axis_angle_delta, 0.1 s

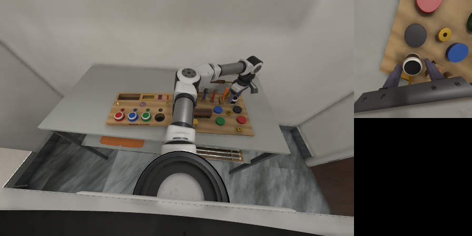R 785 -318 49, 0 0 -100, -62 79 0, 61. Base. Head 4 56. Camera 241 5 597, 56 4 -83, 7 -100 0

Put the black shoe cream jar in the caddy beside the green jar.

position: 0.0 0.0 0.0; gripper: 4.1
base: 0.0 0.0 0.0
